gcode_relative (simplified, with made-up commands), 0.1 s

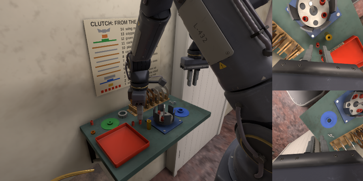R 446 -32 133, 0 0 -100, 37 93 0, 15. L 465 236 50, 0 0 -100, -81 59 0, 28. Base. Camera 19 495 408, 79 -43 -43, -49 -87 -4

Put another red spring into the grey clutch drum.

T2 G91 G1 X-0.1 Y0.0 Z-6.1
